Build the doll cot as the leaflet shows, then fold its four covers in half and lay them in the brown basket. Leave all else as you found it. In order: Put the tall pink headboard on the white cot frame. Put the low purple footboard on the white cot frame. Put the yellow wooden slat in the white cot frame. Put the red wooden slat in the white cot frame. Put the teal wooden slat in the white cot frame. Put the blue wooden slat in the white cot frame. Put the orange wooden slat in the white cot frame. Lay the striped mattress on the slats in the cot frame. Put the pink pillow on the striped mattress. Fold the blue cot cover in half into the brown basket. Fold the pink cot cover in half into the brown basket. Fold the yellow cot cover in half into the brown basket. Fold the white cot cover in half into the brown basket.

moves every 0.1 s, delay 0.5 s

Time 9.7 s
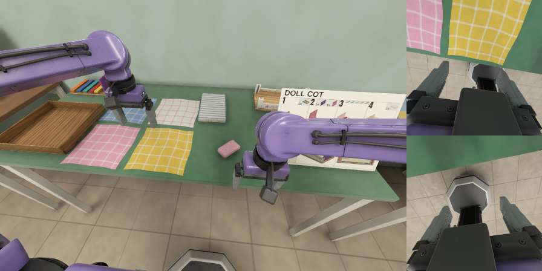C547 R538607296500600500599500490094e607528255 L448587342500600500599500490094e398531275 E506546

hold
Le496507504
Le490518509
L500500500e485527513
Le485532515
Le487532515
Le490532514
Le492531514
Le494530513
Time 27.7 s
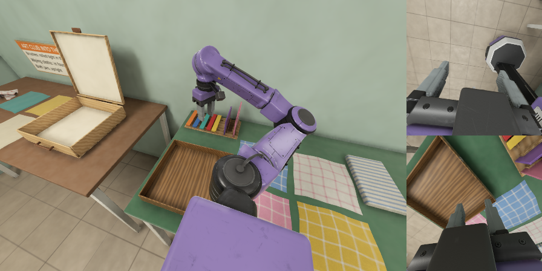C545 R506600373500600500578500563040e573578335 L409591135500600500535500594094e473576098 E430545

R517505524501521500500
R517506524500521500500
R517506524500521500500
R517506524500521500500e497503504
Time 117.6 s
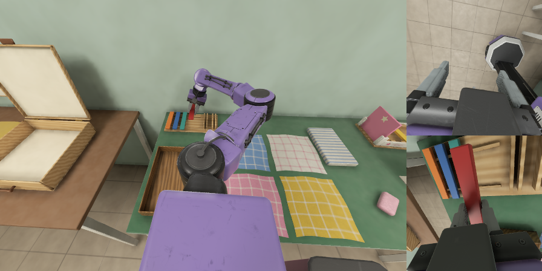C548 R487639417469595503595531494029e548575345 L438589114500600500508500600094e509574096 E414548

hold
hold
hold
hold
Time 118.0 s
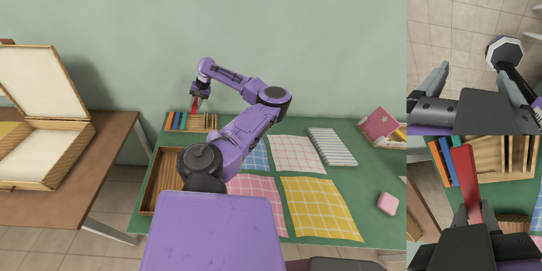C548 R491626411469595503595531494029e554570338 L438589114500600500508500600094e509574096 E414548

B499500500
B495500500
R501500500 B489500500
B483500500
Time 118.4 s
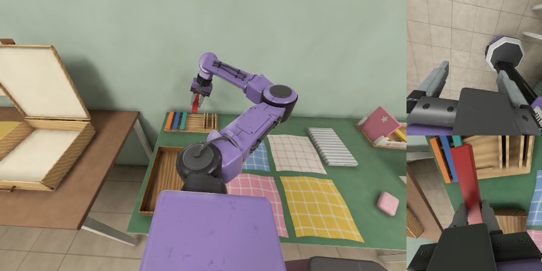C548 R492621408469595502595531494029e556568337 L438589114500600500508500600094e509574096 E414548

B477500500
B471500500
B466500500
B461500500
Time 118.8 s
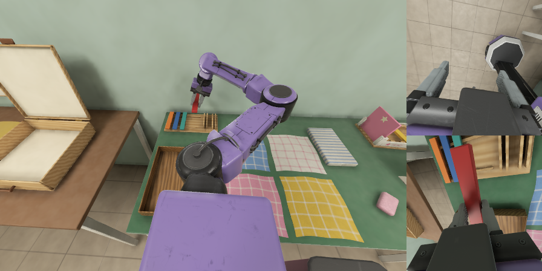C548 R493621408469595502595531494029e556568337 L438589114500600500508500600094e510574096 E414548

B456500500
B451500501
B446500501
B442500500
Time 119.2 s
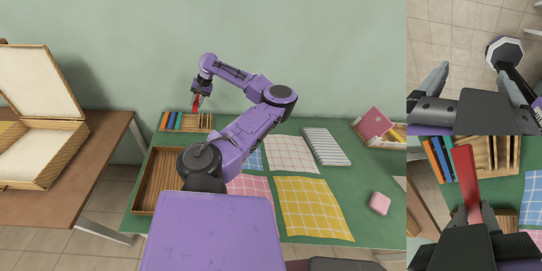C548 R493621408469595502595531493029e556568337 L438589114500600500508500600094e510574096 E414548

B439500500
B435500500
B432500501
B430500500
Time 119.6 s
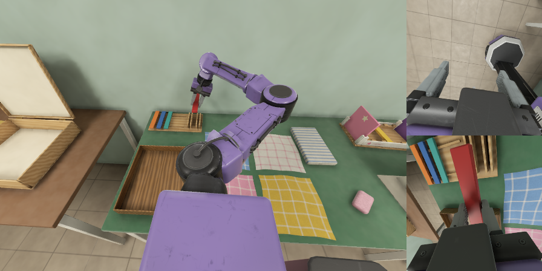C548 R493621408469595502595531493029e556568337 L438589114500600500508500600094e510574095 E414548

B428500500
B427500500
B426500501
B425500501
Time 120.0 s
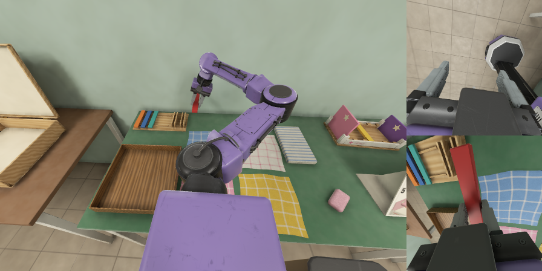C548 R493621408469595502595531493029e556568337 L438589114500600500508500600094e510574096 E414548

B425500500
B425500500
B426500500
B428500501
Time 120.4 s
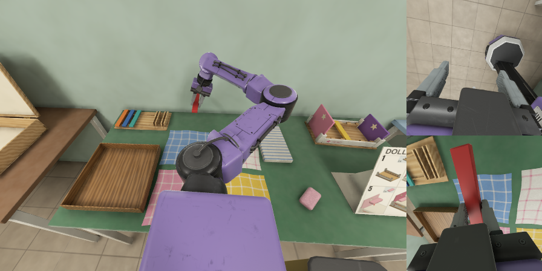C548 R493621408469595502595531493029e555568337 L438589114500600500508500600094e509574096 E414548

B430500500
B431500500
B434500500
B438500501
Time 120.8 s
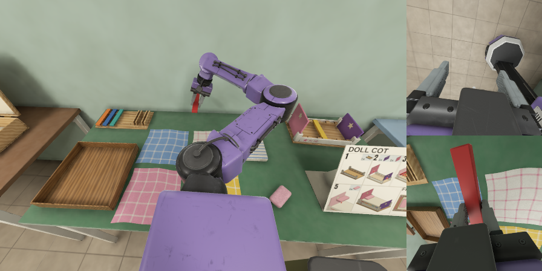C548 R492621408469595502595531493029e555568337 L438589114500600500508500600094e509574096 E414548

B441500501
R498500500 B445500500
B449500500
B454500500
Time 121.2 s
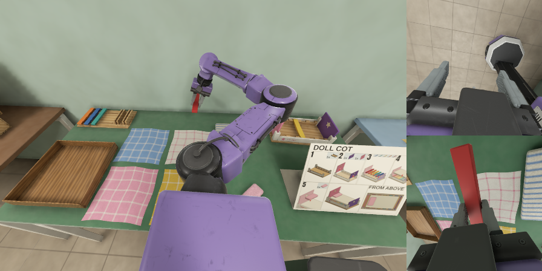C548 R493621408469595502595531493029e556568337 L438589114500600500508500600094e509574096 E414548

B459500500
B464500500
B469500500
B475500500
